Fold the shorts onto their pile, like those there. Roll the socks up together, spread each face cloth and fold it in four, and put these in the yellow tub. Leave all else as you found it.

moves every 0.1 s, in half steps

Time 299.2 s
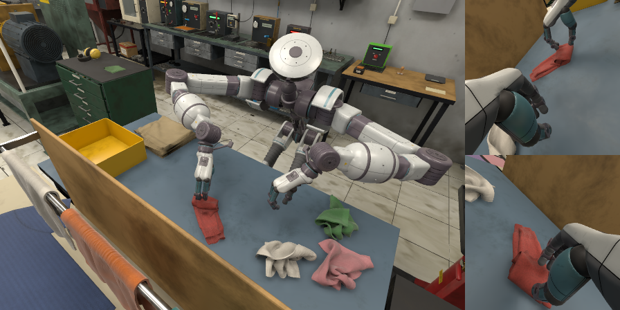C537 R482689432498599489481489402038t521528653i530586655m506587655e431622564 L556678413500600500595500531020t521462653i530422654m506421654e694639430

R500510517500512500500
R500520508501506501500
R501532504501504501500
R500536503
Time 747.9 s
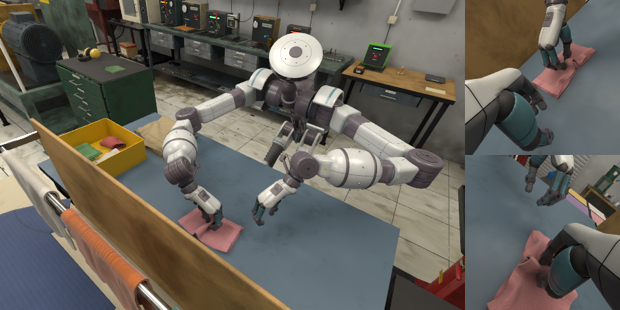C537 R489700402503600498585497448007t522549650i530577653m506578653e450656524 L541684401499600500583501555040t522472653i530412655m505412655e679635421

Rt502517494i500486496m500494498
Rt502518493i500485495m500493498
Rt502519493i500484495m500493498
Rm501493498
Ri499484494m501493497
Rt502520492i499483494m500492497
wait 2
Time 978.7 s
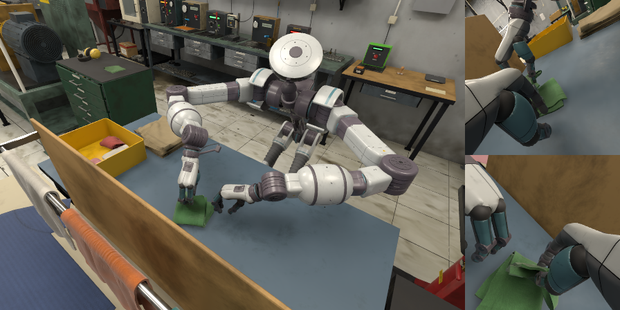C537 R469685417497599488480487403001t524549652i530571654m505569653e432640556 L503689410476597505595524480020t521462653i530422654m506422654e652637413

R509528542479496504500e482532564 L524494464
R510534544477496503500e482540569 L521496462t500502500i500498500m500498500
R509532540477496503500t500525489m501493497 L512496465
R509528537480496503500 L510498470
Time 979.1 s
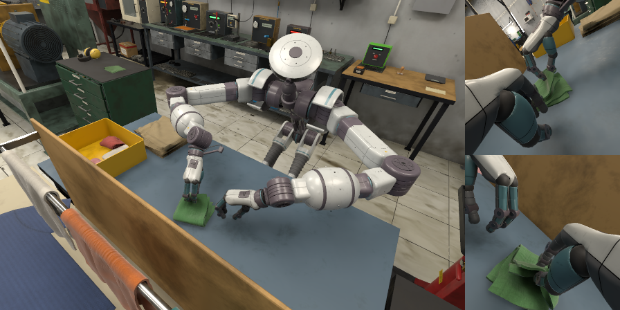C537 R470690424495596474482473405000t525549652i531571654m506568653e429647569 L507688404476597505595524480024t521464653i530420654m506420654e655638413

R506520528486496503500 L504496476
R504516521490498501500i498481492 L503500483
hold
hold
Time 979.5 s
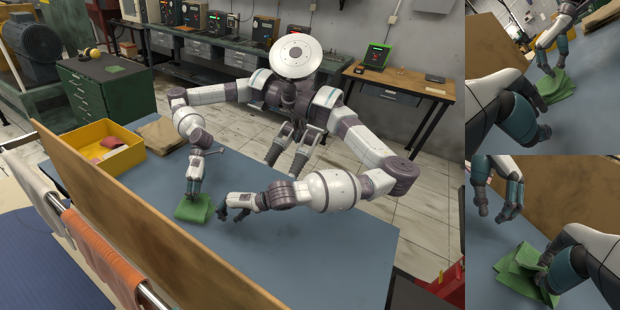C537 R471693428494594466484466407000t524549652i530571654m506568653e428652576 L508687400476597505595524480025t521464653i530419654m506419655e654639413

L500500500
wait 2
R503502500
R506504497503500500500
R508508494504500499500
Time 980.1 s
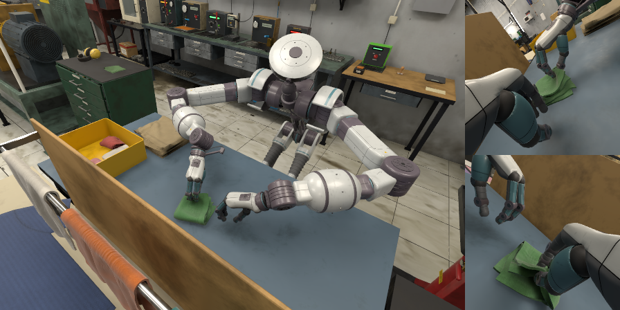C537 R472693427494594467484466407000t524549652i530571654m506568653e428652575 L508687400476597505595524480025t521464653i530419654m506419655e654639413

R508508491504500499500
R508508491504500499500
R510506493506500500500
R508504494
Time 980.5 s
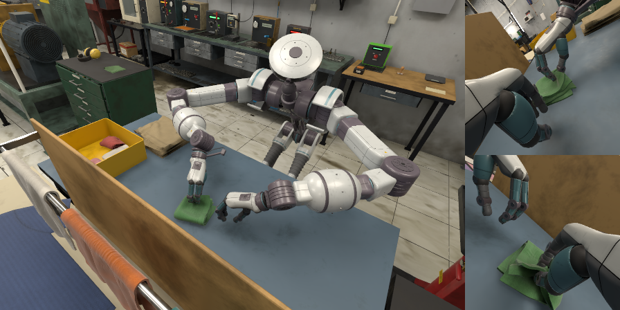C537 R473695426495595470484470406000t524549652i530571654m506568653e429652572 L508687400476597505595524480025t521464653i530419654m506419655e654639413

R504504496
hold
R500502500
hold
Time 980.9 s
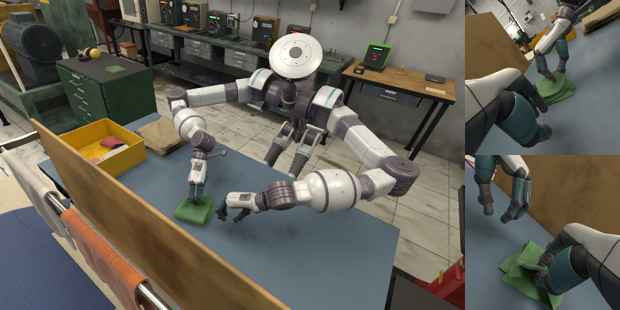C537 R474695425495595471484470406000t524549652i530571654m506568653e429652571 L508687400476597505595524480025t521464653i530419654m506419655e654639413

hold
hold
R500498500511500497500t500523491i499482493m500494497
R501498501521500496500t499512496i500490497m500498499e501466476
R501496501521500496500t498497500i500501500m500505501
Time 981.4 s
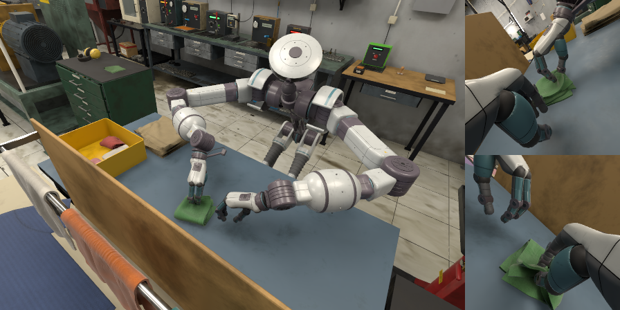C537 R474695426496597477484477404001t524548652i530571655m506568653e429649569 L507687400476597505595524480025t521464653i530419654m506419655e654639413

R501500504517500497500t497495501m500504501
R501498504513500498500t497492501i500504500m500507501
R500496503513500498500t498495501i500502500m500503501
R500498503511500497500t499494500i500504500m500504500
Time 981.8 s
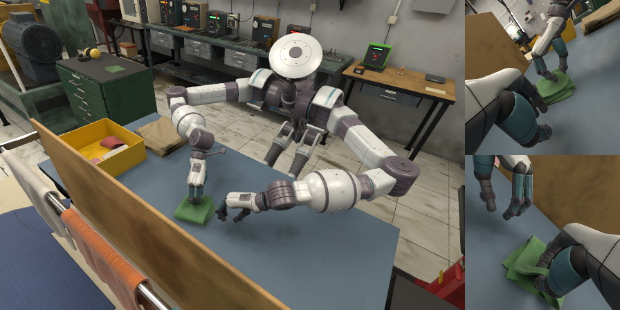C537 R474695427497599486484486402012t521542654i530574655m506574654e429645565 L508688400476597505595524480025t521464653i530419654m506419655e654639413

R501498504510500499500t500499500i500501500m500501500
R501498504508500500500t501497500i500503500m500504500
R501496504508500500500t501500500i500501500m500501500
R500496503510500499500t500497500i500504500m500504500
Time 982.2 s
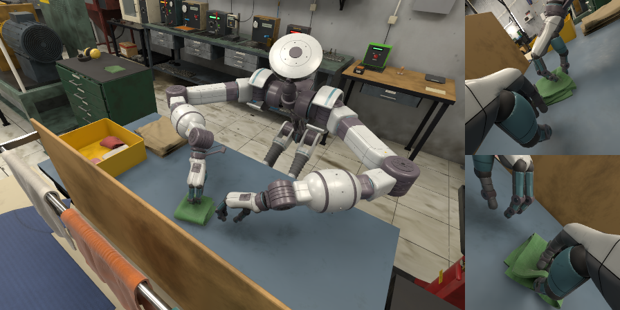C537 R475695428499600494483493402020t521538654i530577655m506578655e430643563 L508687400476597505595524480025t521464653i530419654m506419655e654639413

R501496504510500499500t500500499i500501500m500501500
R500494503510500499500t500496500i500504500m500504500
R500490503510500499500t500499500i500501500m500501500
R500482503t500496500i500504500m500504500e501480493
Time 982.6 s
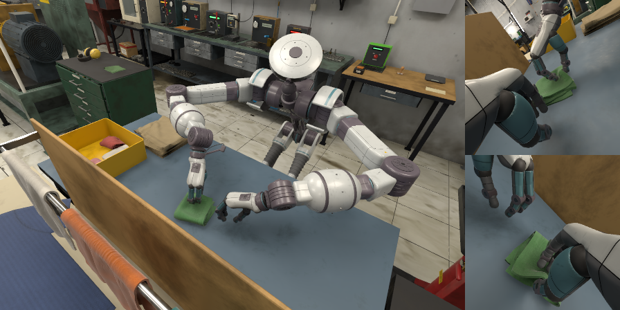C537 R475694429500600500483499401025t521536653i530580655m506581654e430641561 L508688400476597505595524480025t521464653i530419654m506419655e654639413

R501474501500500500500t500494500i500506500m500506500e500480500
R500468503t500491500i500508500m500508500
R500470503i500506500
R500480500
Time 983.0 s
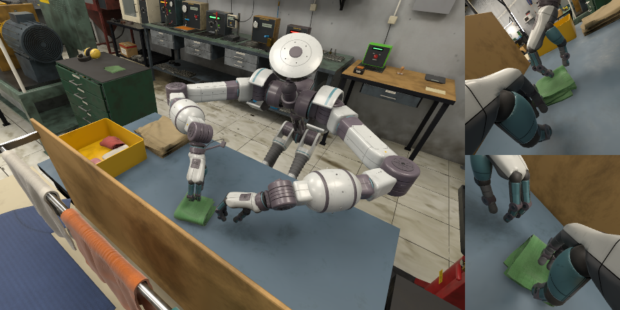C537 R475688430500600500483500401041t521527653i530588655m506589655e430638561 L508687400476597505595524480025t521464653i530419654m506419655e654639414

hold
hold
hold
hold
R503502494500502500500
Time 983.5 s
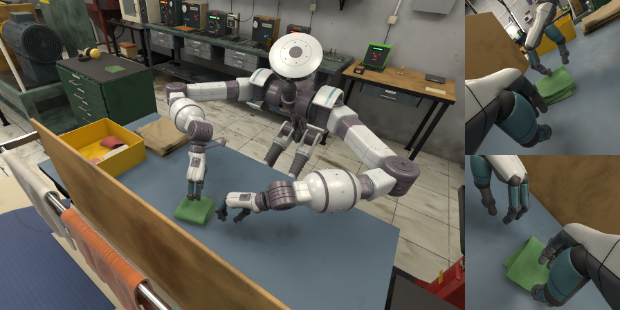C537 R475687430500600501483500401043t521526653i530589655m506589655e430638561 L508688400476597505595524480025t521464653i530419654m506419655e654639413

R507506484499504499500
R510510473497506500500
R510512467499508501500
R511514466499508501500
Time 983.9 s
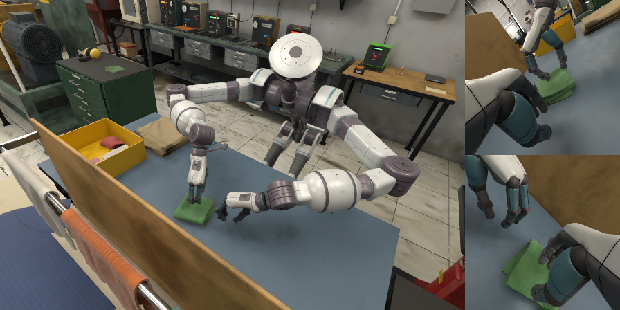C537 R476688426500600499480499402043t521526653i530589655m506589655e432639557 L508687400476597505595524480025t521464653i530419654m506419655e654639414

R511516469497508500500
R507518479497506500500
R504520487499504501500e506504486
R503520494e501502496
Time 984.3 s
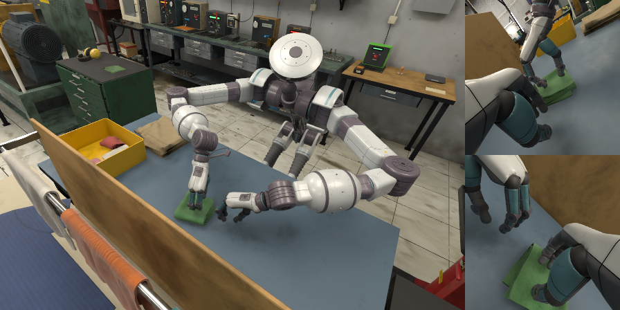C537 R478692420500600499475499403043t521526653i530589655m506589655e434641552 L508688400476597505595524480025t521464653i530419654m506419655e654639414

R501520499
R500522500
R499522499
R500520500
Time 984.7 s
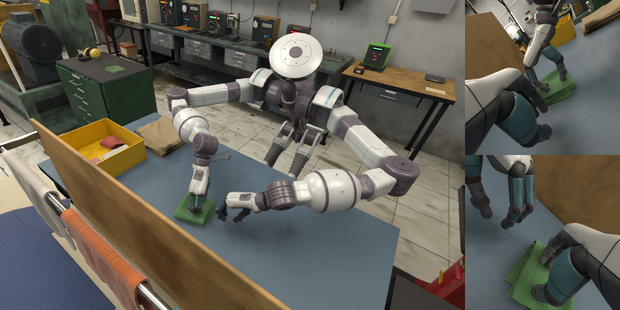C537 R478696420499600499475498403043t521526653i530589655m506589655e434642551 L508687400476597505595524480025t521464653i530419654m506419655e654639414

R500518500
R500514500
R500514500t501500500
hold
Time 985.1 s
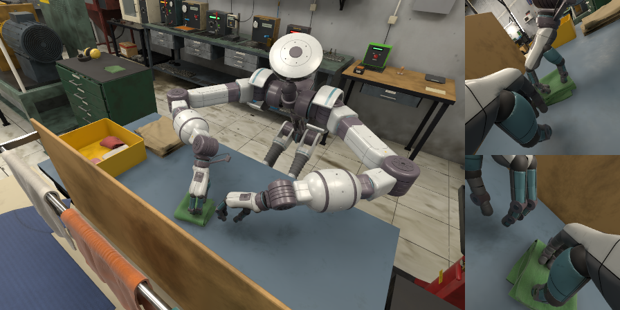C537 R478698420499600498475498403043t521526653i530589655m506589654e434643551 L508687400476597505595524480025t521464653i530419654m506419655e654639413

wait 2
Rt500501500i500499500
R499512501t501507499i500495499m500498499
Rt501516497i500490498m500495499
Rt502524494i500484496m500492498
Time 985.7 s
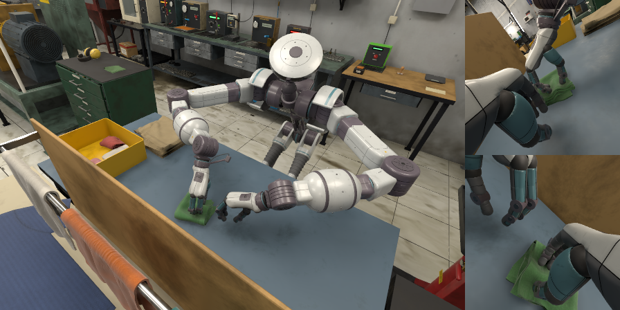C537 R478698420499600498475498403028t522536651i530583653m506586653e434644552 L508687400476597505595524480025t521464653i530419654m506419655e654639414

R500512500t502524493i500484496m500491498
Rt502518495i499487497m500492499
hold
Rt502514496i500488497m501493499
Ri500488497
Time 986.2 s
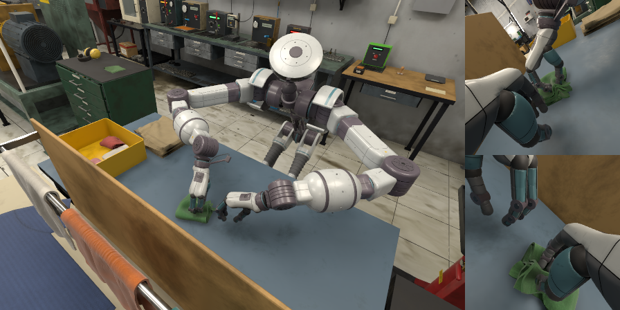C537 R478698420499600498475498403014t522545650i529578653m505581653e434644551 L508687400476597505595524480025t521464653i530419654m506419655e654639414

Rm500493499
Ri500488497
Rt502516495i500486496m500493498
Rt502518494i500484495m501492497
Rt502519493m501492497
Rt502520493i499484494m500491497
hold
Ri499483494
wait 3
Rm501491497
hold
hold
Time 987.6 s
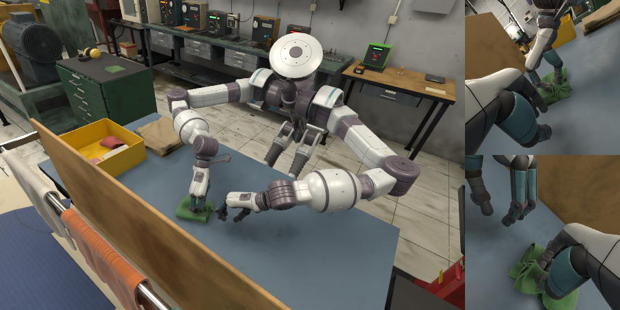C537 R478698420499600498475497403010t522546651i529576654m506577654e434644551 L508687400476597505595524480025t521464653i530419654m506419655e654639413

R499510501t503520492i500483494
R499508501
R499504501
R499498501
R500492500
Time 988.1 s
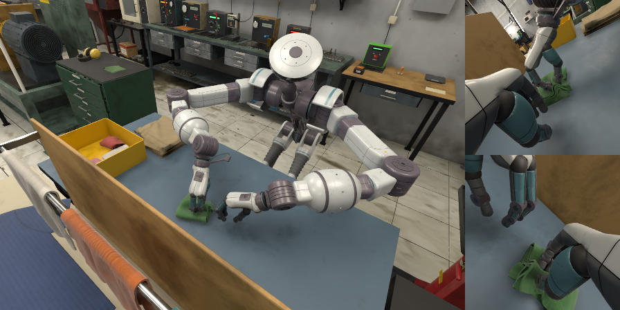C537 R478697420499600498475498403009t522547651i529576654m506576653e434643552 L508687400476597505595524480025t521464653i530419654m506419655e654639413

R500486500t502521492i500483494
R500480500501500499500e500482497
R500474500i500483494m500492497
R499470499504500499500
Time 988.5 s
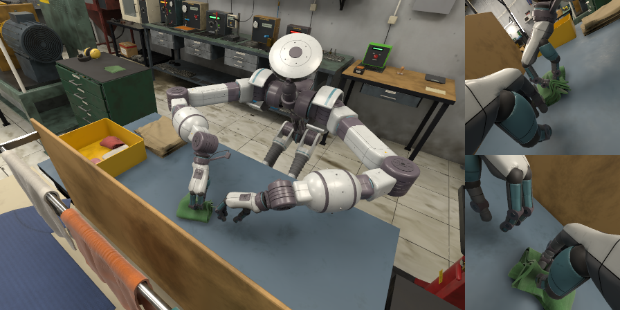C537 R478693420500600499475499403008t522547651i529575654m506575654e434641551 L508687400476597505595524480025t521464653i530419654m506419655e654639413

R499468499507500499500i500482494
R500470497507500499500
R500472497507500499500m501492497
R500478497t503522492m501491497
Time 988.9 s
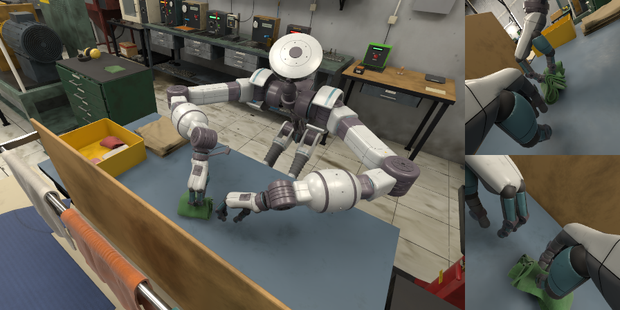C537 R478687420501600504475504403008t522547651i529575654m506575654e434637549 L508687400476597505595524480025t521464653i530419654m506419655e654639413

R499484499504500499500
hold
Rt502523491i500481493m500491496
R500500500
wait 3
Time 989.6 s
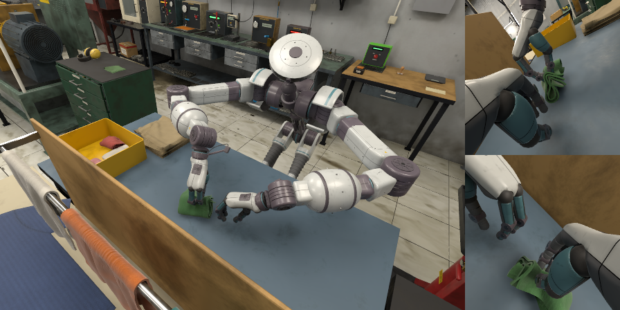C537 R478686419501600505475505403007t522547651i530574654m506575654e435636548 L508687400476597505595524480025t521464653i530419654m506419655e654639413

R500492500503500500500 L503498500t501502500i500498500m500498500
R500484500 L504494499
R499474499504502499500 L508490497t500505500i500496500m500495500
R499468499504502499500e506478489 L513486498t500502500i500498500m500498500
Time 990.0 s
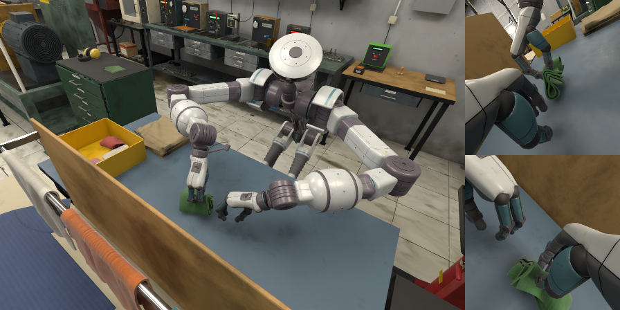C537 R478682419502600507474507404007t522547651i530574654m506575654e435635547 L509686400476597505595524480032t521468653i530416654m506416655e655639414

R497462497507502499500e507470487 L517484500t500504500i500496500m500496500
R496462499507502499500 L520480500t500502500i500498500m500499500
R494462500507504499500 L523480500t500505500i500495500m500496500
R494462500504504499500 L523478503t500502500i500499500m500498500
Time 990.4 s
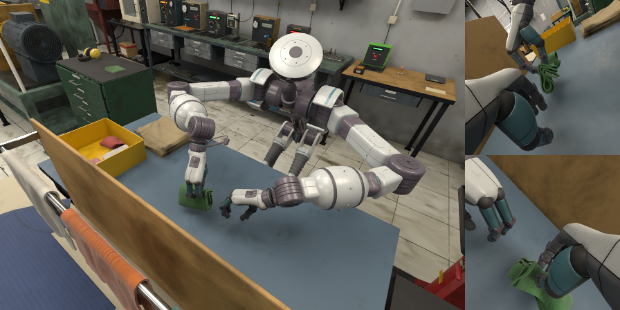C537 R477675419503599511472512405007t522547651i531574654m506574654e436630545 L513682400476597505595524481039t521472653i530412654m506412655e659637414

R494460500503504500500 L526476505500498500500t500504500i500496500m500495500
R492460500503504500500 L531474505500494500500t500502500i500499500m500498500
R490460501504506499500 L537472508501488499500t500505500i500495500m500496500e541474512
R489462503e503474500 L540470511500484497500t500502500i500499500m500499500
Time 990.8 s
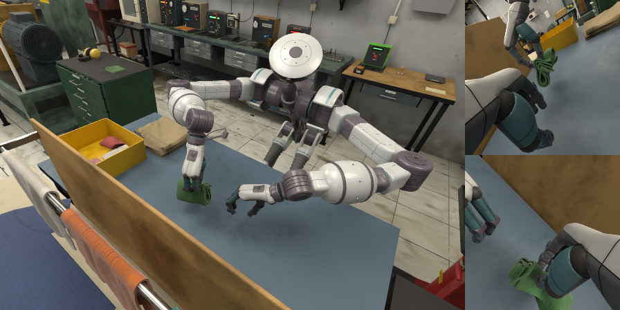C537 R475667420504599513469514406007t522547651i531574654m506574654e437626544 L519677401476597504596524486047t521475653i530408654m505408655e665635416

R486462503503506500500 L541466515500480497500t500504500i500496500m500496500
R484460504503506500500 L545464517501474496500t500502500i500499500m500499500
R484464504501506499500 L551464519500470494500t500505500i500495500m500496500
R483466503501506499500 L553462521500468494500t501501500i500499500m500499500
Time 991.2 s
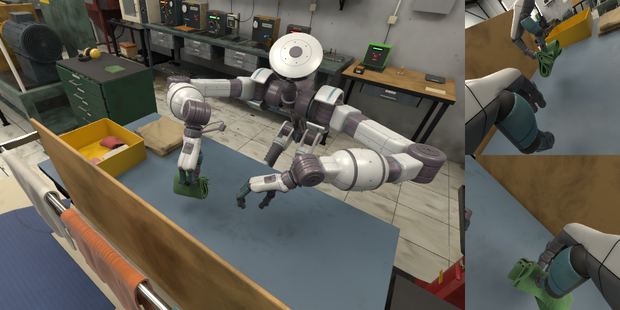C537 R472660420505599514466515407007t522547651i531574654m506574654e437622545 L529670404479598500598521504054t521479653i530405654m505405655e676628420

R484468504501506501500 L550466521500470494500t501504500i500496500m500496500
R487472504501506501500 L544470518500474494500t500501500i500499500m500499500
R489480503 L533478512500480494500t500505500i500496500m500496500
R492488500 L521484510500486497500t500507500i500493500m500493500
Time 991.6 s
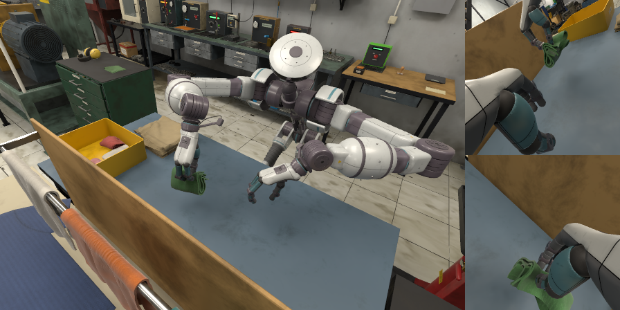C537 R470655421505599514463515408007t522547651i531574654m506574654e438619545 L537665407482598497596519519058t521481653i530403654m505403655e685625425

R494494500500502500500 L510492504501492499500t500510500i500490500m500490500
Lt500511500i500489500m500489500
Lt500511500i500490500m500489500
Lt500508500i500493500
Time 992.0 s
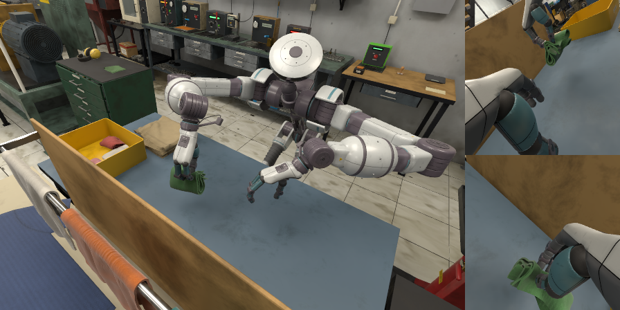C537 R469654421506599514462515409007t521547651i531574654m506574654e438619545 L538664408482598497596518523088t521496653i530388654m505388655e686625425

Li500496500
hold
B500497500
B500492500
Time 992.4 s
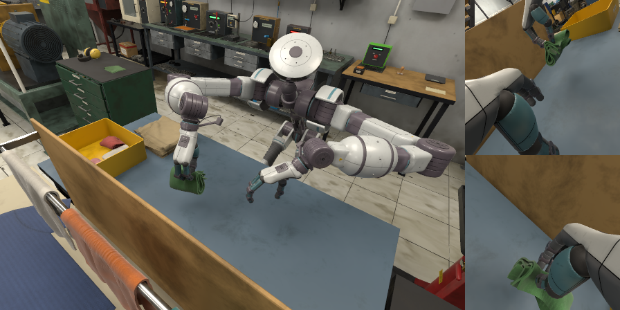C537 R469654421505599514462515409007t521547651i531574654m506574654e437619545 L538664408482598497596518523093t521499653i530386655m505386655e686625425

L499500501 B500486500
B500481500
B500477500
B500473500
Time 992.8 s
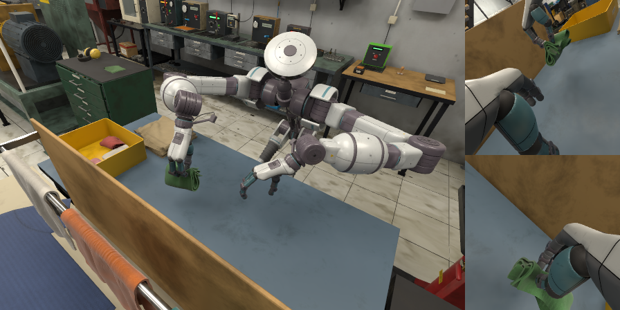C537 R462654426506599514462515409007t521547651i531574654m506574654e432619549 L531664413482598497596518523093t521499653i530386655m505386655e680625429

B500470500
B500467501
B500464501
B500462501
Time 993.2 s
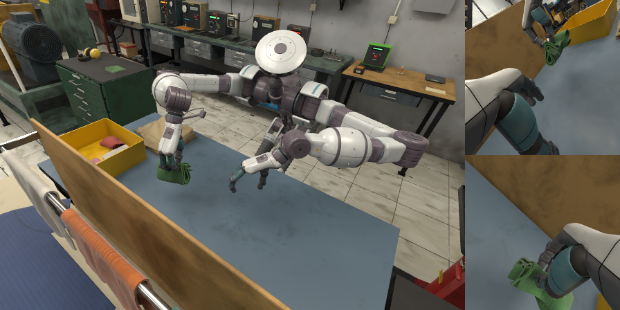C537 R452654434505599514462515409007t521547651i531574654m506574654e422619557 L521664421482598497596518523093t521499653i530386655m505386655e670625437

B500460500
B500460500
B500459500
B500460500
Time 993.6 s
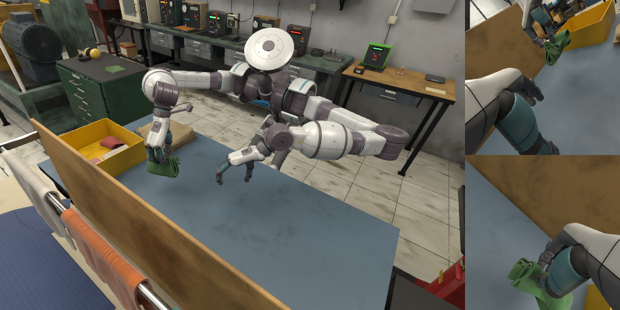C537 R439654444506599514462515409007t521547651i531574654m506574654e409619566 L508664431483598497596518523093t521499653i530386655m505386655e657625447

B500461500
B500463500
B500465501
B500468501
